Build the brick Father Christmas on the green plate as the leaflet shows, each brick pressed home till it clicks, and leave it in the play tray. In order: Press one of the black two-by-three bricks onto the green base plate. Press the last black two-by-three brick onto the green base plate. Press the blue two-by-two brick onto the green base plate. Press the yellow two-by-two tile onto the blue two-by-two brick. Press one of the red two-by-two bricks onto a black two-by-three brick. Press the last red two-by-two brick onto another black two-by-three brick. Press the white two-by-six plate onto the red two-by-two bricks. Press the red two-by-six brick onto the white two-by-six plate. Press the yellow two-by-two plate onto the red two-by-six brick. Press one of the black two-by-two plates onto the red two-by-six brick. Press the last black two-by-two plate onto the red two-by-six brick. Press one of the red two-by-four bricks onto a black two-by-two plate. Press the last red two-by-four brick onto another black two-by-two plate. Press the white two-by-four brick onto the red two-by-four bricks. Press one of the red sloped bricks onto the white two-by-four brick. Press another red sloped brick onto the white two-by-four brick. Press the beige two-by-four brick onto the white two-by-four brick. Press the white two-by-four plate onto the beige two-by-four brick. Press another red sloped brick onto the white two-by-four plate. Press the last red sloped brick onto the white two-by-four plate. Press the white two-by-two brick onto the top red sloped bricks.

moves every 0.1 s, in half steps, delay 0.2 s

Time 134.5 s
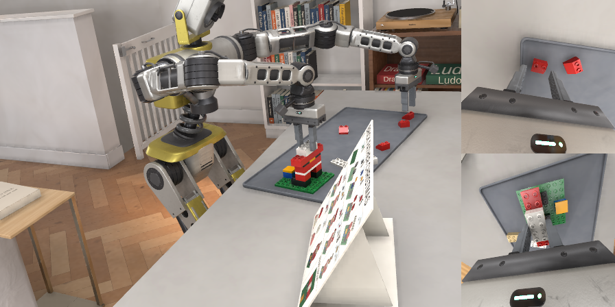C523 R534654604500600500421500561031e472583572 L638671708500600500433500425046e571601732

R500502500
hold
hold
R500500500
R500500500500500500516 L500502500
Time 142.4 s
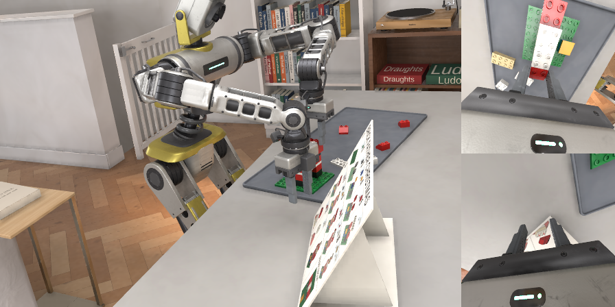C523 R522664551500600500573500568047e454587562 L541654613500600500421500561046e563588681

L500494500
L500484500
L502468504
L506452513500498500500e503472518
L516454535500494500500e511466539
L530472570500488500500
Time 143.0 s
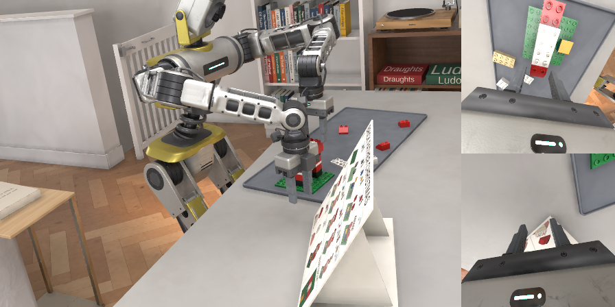C523 R522664551500600500573500568047e454587562 L542648614500600500421500561046e563585683

L544490597500486500500
L551498613500484500500
L553500617502482501500
L552502618502482501500e512504627
L552510618502482501500e502512628
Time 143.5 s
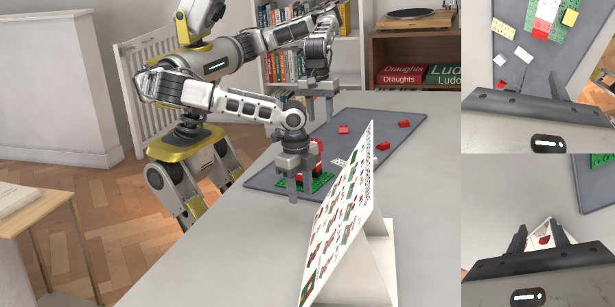C523 R522664551500600500573500568047e454587562 L551644636500600499414501552046e571583709

L551524620500484500500e492524626
L554542619502484501500e483536625
L554556619502482501500e472544619
L552566618503482499500e463544611
L550568614501484498500
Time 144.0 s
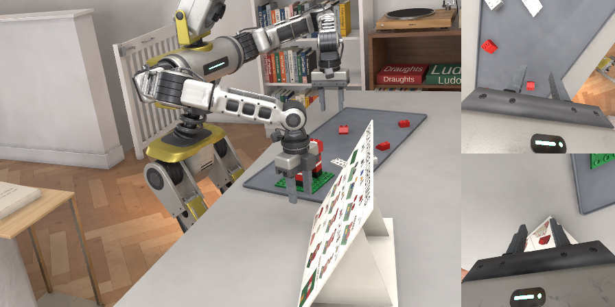C523 R522664551500600500573500568047e454587562 L565651667499600499407500537046e568590743

L542566596501486498500
L530564567500490500500
L518552536500494500500
L508536514
L502518501
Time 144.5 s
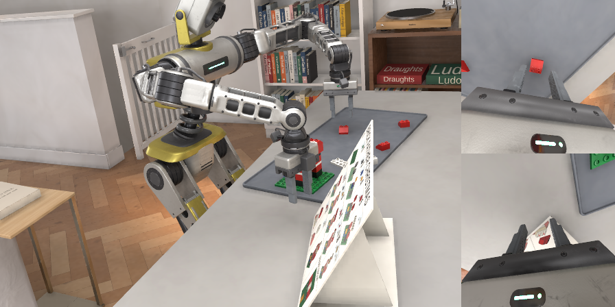C523 R522664551500600500573500568047e454587562 L576668691500600499403500526046e559598761

hold
L500500500
hold
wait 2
L500510500
L500520500
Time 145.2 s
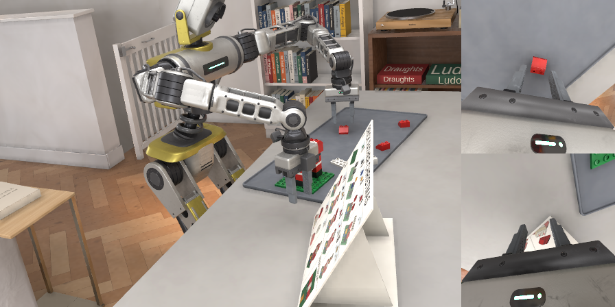C523 R522664551500600500573500568047e454587562 L576672692500600500403500525046e559599760

L500528500
L500528500
L500522500
L499514502
L500506500501500498500
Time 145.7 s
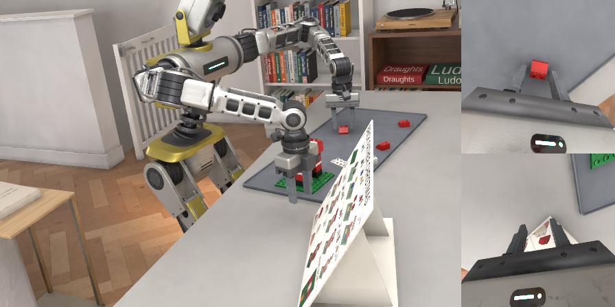C523 R522664551500600500573500568047e454587562 L576678693500600500403500525046e560600759

hold
hold
L498500499500500500460
L500500500500500500460
L500500500500500500465
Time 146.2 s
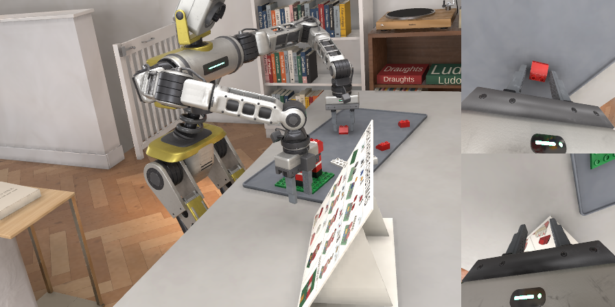C523 R522664551500600500573500568047e454587562 L576678692500600500403500525031e560600759

hold
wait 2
L495490490
L487476476500502500500
L473450444500506500500
L459428417500510500500e534468441
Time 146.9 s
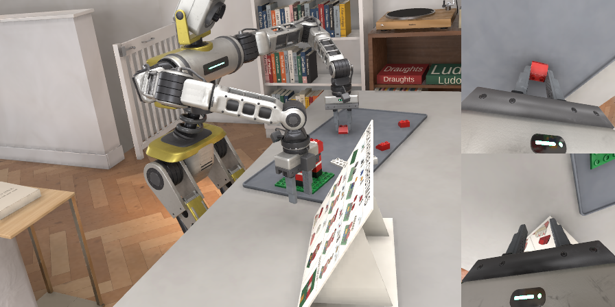C523 R522664551500600500573500568047e454587562 L575676690500600500403500525030e561600758

L448414396500514500500e541458413
L444412389502514501500e540452400
L441412385501514503500e532450386
L441416385499514502500e519448380
L441432385497514501500e508456379
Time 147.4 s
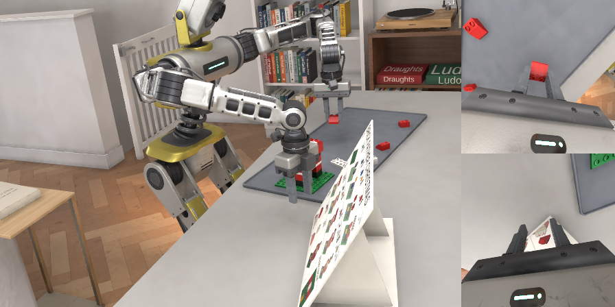C523 R522664551500600500573500568047e454587562 L562655664500600501407500536030e570589734

L441454385498514499500e499466375
L442478383500514500500e491480373
L442494383499514502500e481492374
L441500385499514502500e470498376
L441502385498514499500e459500382
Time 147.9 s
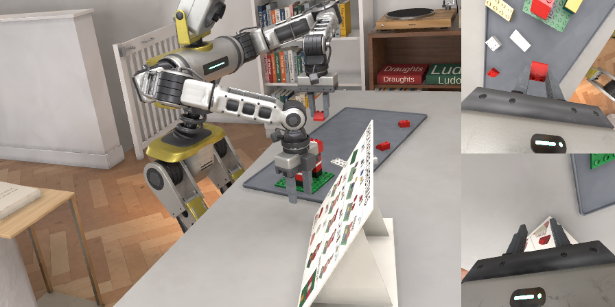C523 R522664551500600500573500568047e454587562 L545644630500600501413499549030e569581701

L442502383498514499500
L444502384497514501500
L448502393497512501500
L455502408498512499500
L472504438e453508446
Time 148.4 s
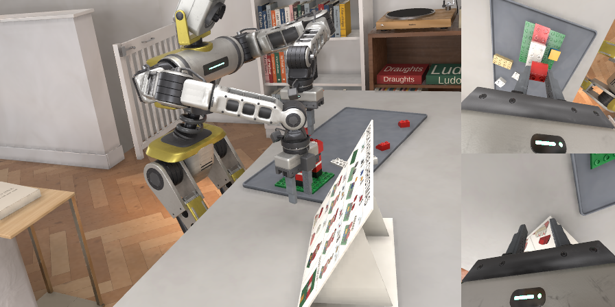C523 R522664551500600500573500568047e454587562 L531644603499600501419499558030e555583671

L486512468498504499500e474504473
L498528487
L502542497
L503538499
L502524501
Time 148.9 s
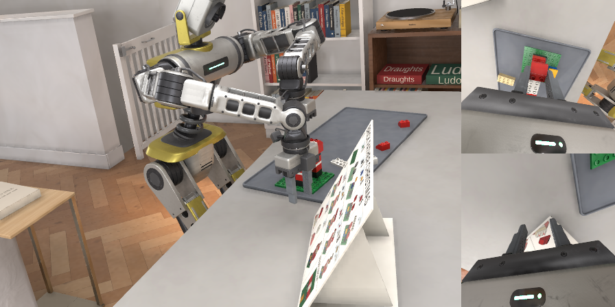C523 R522664551500600500573500568047e454587562 L526649594500600500421500561030e548587662

L502512501
hold
hold
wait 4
L501502503
L503502507
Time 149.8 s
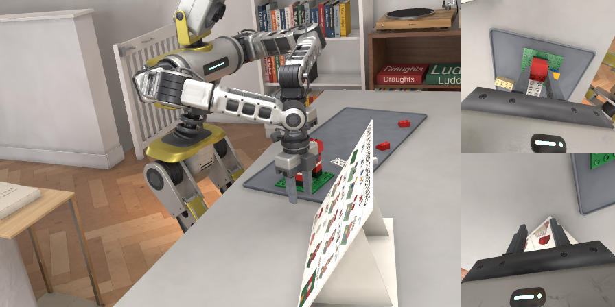C523 R522664551500600500573500568047e454587562 L527652594500600500421500561030e549589662

L501504505
hold
L500504500
L500504500
L500510500
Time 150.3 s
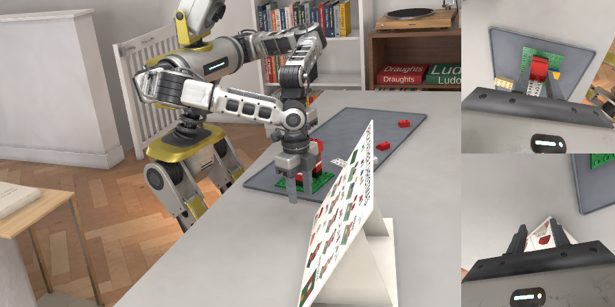C523 R522664551500600500573500568047e454587562 L527653595500600500421500561030e550589663

L500514500
L500518500
L500522500
hold
L500516500
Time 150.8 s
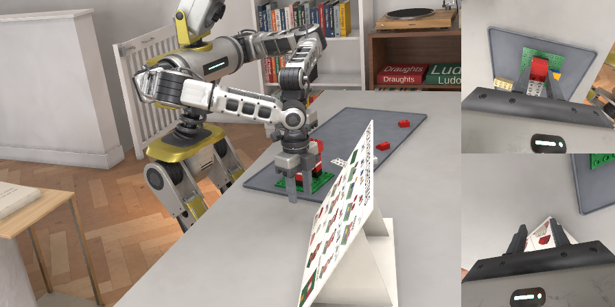C523 R522664551500600500573500568047e454587562 L527654595500600500421500561030e550590663

L500508500
L500502500
L500500500
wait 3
L500500500500500500516
hold
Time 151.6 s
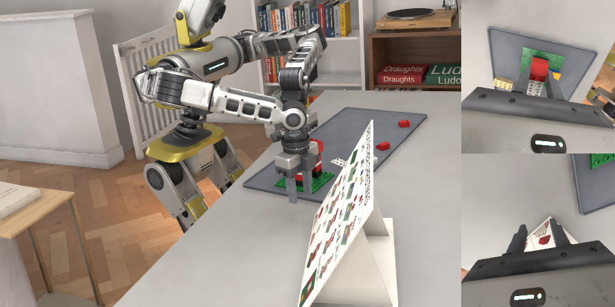C523 R522664551500600500573500568047e454587562 L527654595500600500421500561030e550590663

hold
hold
L500494500
L500482500
L505464503500496500500e502476508
L512450512500488500500e506466513
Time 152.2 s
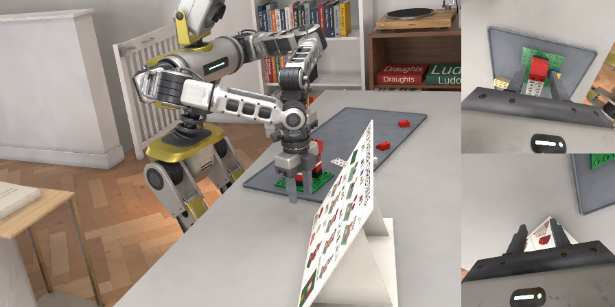C523 R522664551500600500573500568047e454587562 L527654595500600500421500561046e550589663

L528456527500468500500e521468531
L552476550502444501500e539478552
R502494504 L572492567502424501500e551482571
R509484512 L581498575500414500500e552484580
R525468532 L582500578500410500500e547486585
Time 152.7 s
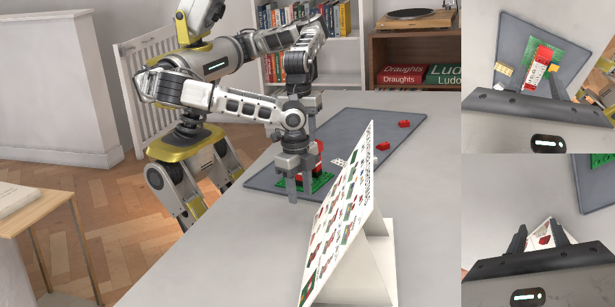C523 R522664551500600500573500568047e454587562 L535645603500600500406500535046e557582674

R547454557 L583500579500410500500e541490586
R566454580 L583500579500410500500e534490583
R575472592 L583502579502410501500e526492584
R579490597 L582500578502410501500e521496581
R579498597 L582500578500410500500e517498580
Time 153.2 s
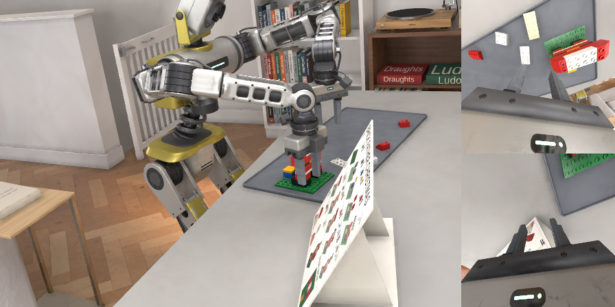C523 R533655564500600500573500568047e465582568 L557644623500600500411500455046e567579696

R579504597 L582500578500410500500e512498577
R579514597 L583500579502410501500e506498571
R577532596 L583500579502410501500
R575550592 L583500579501410498500
R562560575 L582500578501410498500
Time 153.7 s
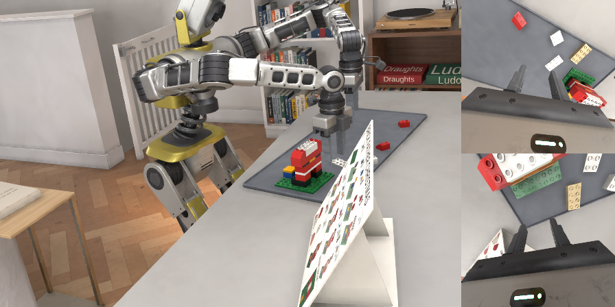C523 R556657593500600500573500568047e486587585 L581644646499600500481500402046e570579717

R542562551 L582500578500410500500
R522552525 L582506578500410500500e496508545
R511534509 L582516578500410500500e497510536
R503516502 L583532576500410500500e498514527
L583552579501410498500
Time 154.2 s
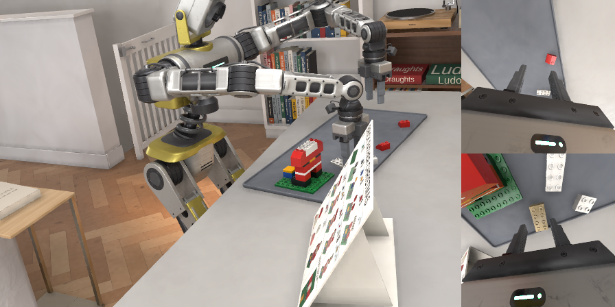C523 R566671605500600500573500568047e496599600 L603646667499600499560500420046e570582730

L583566576501412498500
R499500497 L580570577500414500500e509546505
L568570565500426500500
L551570547501444498500
L529558525501468498500
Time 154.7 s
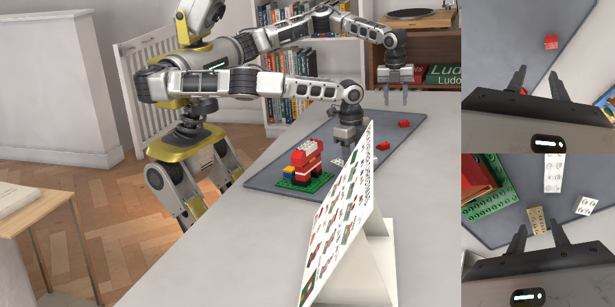C523 R566671605500600500573500568047e496600600 L624662687499600500599501486046e571591733

L513538510
L503518502500498500500
L498506499500500500500
hold
L500500500
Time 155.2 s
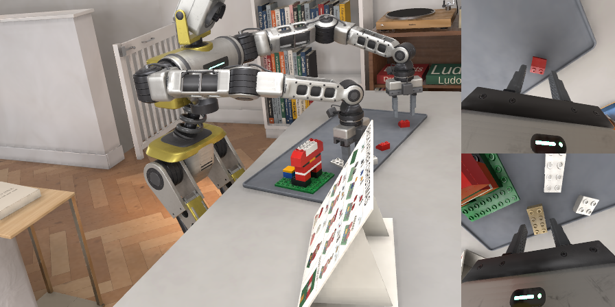C523 R566672605500600500573500568047e496600600 L628671690499600500600501501046e572596730

hold
R500506500
R500514500
R500524500
R500528500
R500524500
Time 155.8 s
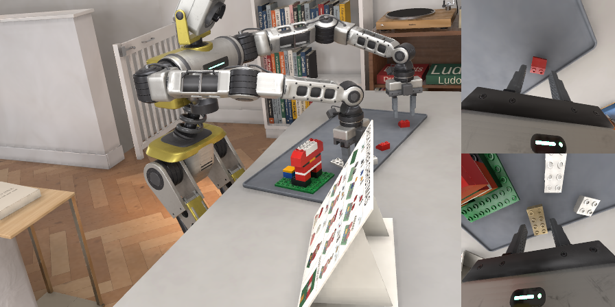C523 R566673605500600500573500568047e496602600 L628671690500600500600500501046e572596730

R500518500
R500510500
hold
hold
R500500500500500500460
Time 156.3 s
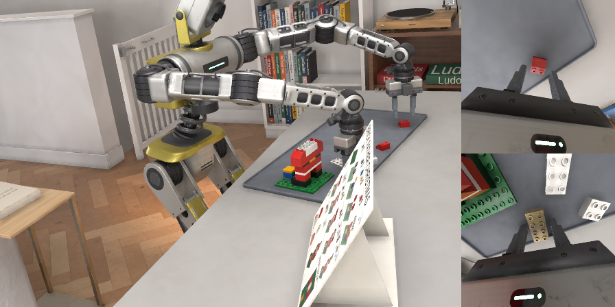C523 R566678605500600500573500568047e497604601 L628671690500600500600500501046e572596730

R500500500500500500460
R500500500500500500469
hold
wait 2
R500490500
R500476500
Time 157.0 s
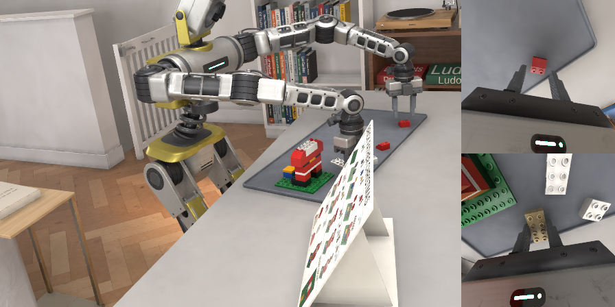C523 R566678605500600500573500568031e497604601 L628671690500600500600500501046e572596730

R500452500
R498430499499496502500
R489416498499484502500
R478414501500468500500
R465414500500448500500
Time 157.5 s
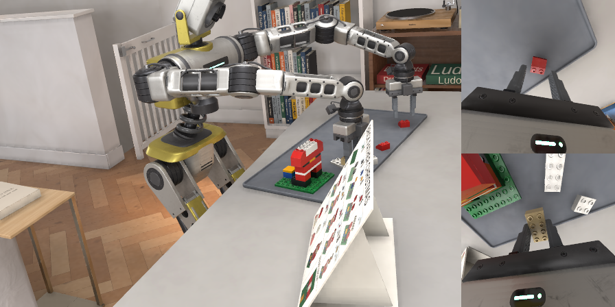C523 R565664605500600500570500572031e495595598 L628672690500600500600500501046e572596730

R453416500500430500500e460432455
R447430498502420501500e455444454
R445448497502416501500e456458457
R447472498499416502500
R447490498499418502500
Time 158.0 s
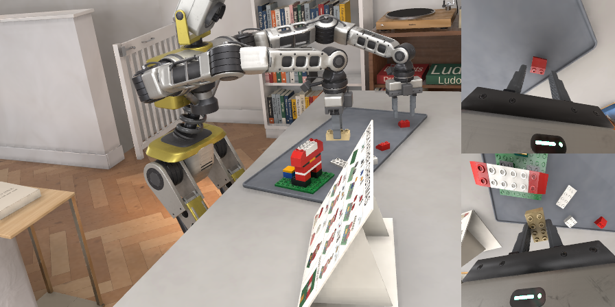C523 R552644604501600500506500600031e484579586 L628671690500600500600500501046e572596730

R446500500499418502500
R447500498502418501500
R449500499502420501500
R452502499500426500500
R465508500500444500500
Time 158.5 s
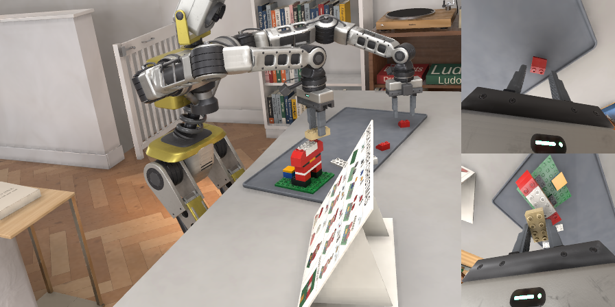C523 R539644604500600500442500582031e474578576 L628671690500600500600500501046e572596731

R479514499500464500500
R491518499
R497518501499496502500
R499512502
R500506500500500500500
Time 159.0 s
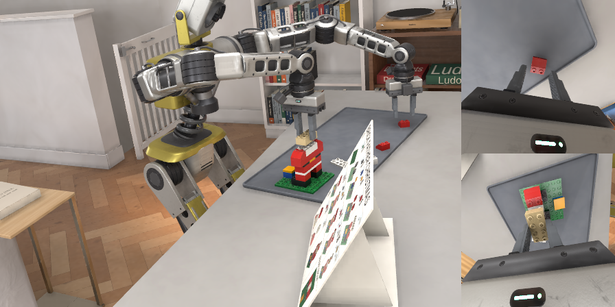C523 R534647604500600500421500561031e470580572 L628671690500600500600500501046e572596731

hold
hold
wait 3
R499502502
R499504502500498500500
hold
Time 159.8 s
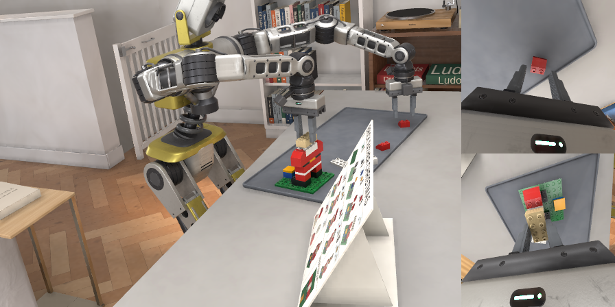C523 R534648604500600500421500561031e470580572 L628671690500600500600500501046e572596731

R500506500
R500514500
R500522500
R500528500
R500532500
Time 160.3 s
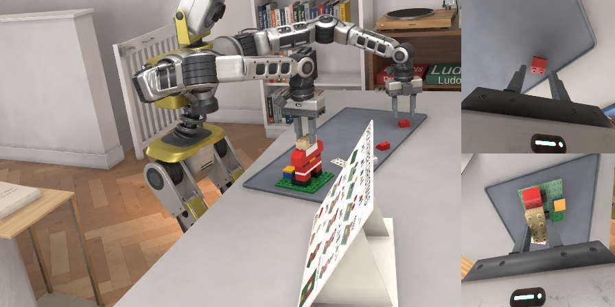C523 R534649604501600500421501561031e470581572 L628671690500600500600500501046e572596730

R500532500
R500526500
R500516500
R500504500
R500502500
R500500500
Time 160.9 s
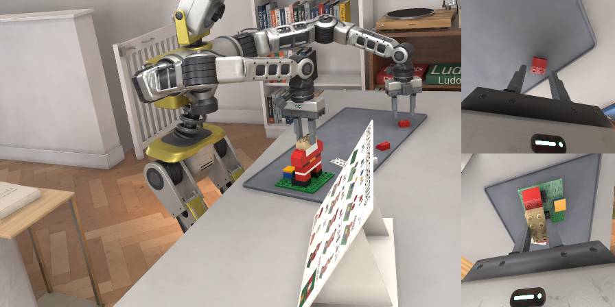C523 R534650604501600500421501561031e470582572 L628672690500600500600500501046e572596730

hold
hold
R500500500500500500516
hold
hold
hold
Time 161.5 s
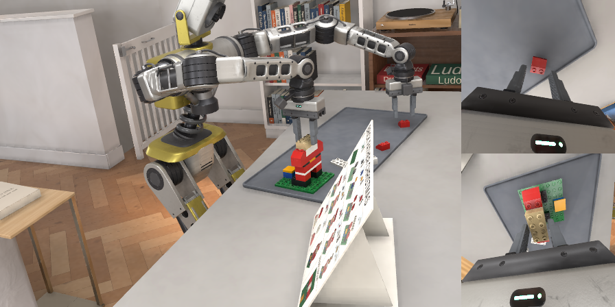C523 R534650604501600500421500561047e470582572 L628671690500600500600500501046e572596731

R500496500
R500486500
R502468501500498500500e499480506
R506452506500492500500e501472510
R520454517500476500500
R539472533500454500500
